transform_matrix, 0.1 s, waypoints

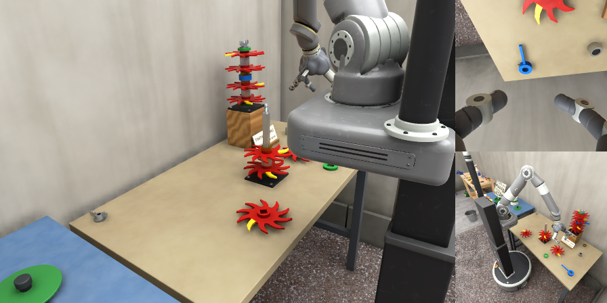R 325 -536 272, -8 -49 -87, 97 -25 5, 61, tips 0 -43 167, 30 122 159, 0 41 170, -30 122 159. Base. Camera -100 721 601, 53 -75 -41, -83 -56 -6
matrix: 0.237 0.968 -0.085 0.325 0.835 -0.248 -0.491 -0.536 -0.496 0.046 -0.867 0.272; gripper: 0.061; thumb: 0.000 -0.043 0.167; index: 0.030 0.122 0.159; middle: 0.000 0.041 0.170; ring: -0.030 0.122 0.159
base: 0.000 0.000 0.000

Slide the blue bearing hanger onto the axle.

matrix: 0.252 0.964 -0.088 0.313 0.830 -0.262 -0.493 -0.577 -0.498 0.051 -0.865 0.250; thumb: 0.000 -0.044 0.168; index: 0.030 0.125 0.156; ring: -0.030 0.125 0.156
